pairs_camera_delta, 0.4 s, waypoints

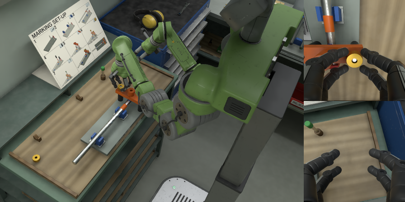R -53 -243 1722, -45 31 84, 65 -53 55, 52, tips 19 -34 146, 18 35 147, -18 34 146, -18 -34 146. L -151 -76 1624, -9 65 75, -84 -46 29, 20, tips 18 18 147, 18 -18 147, -18 -18 147, -18 18 146. Base. Camera 1315, 10 -66 -75

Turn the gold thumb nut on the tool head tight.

R: position x=+0 y=+0 z=+0 thumb thumb_x=+0 thumb_y=+0 thumb_z=+0 index index_x=+0 index_y=+0 index_z=+0 middle middle_x=+0 middle_y=+0 middle_z=+0 ring ring_x=+0 ring_y=+0 ring_z=+0 | L: position x=+0 y=+0 z=+0 rotation rx=+4.7 ry=-35.2 rz=-40.6 grip=+1 thumb thumb_x=+0 thumb_y=+0 thumb_z=+0 index index_x=+0 index_y=+0 index_z=+0 middle middle_x=+0 middle_y=+0 middle_z=+0 ring ring_x=+0 ring_y=+0 ring_z=+0 | base forward=+0 left=+0 turn_left=+0.0
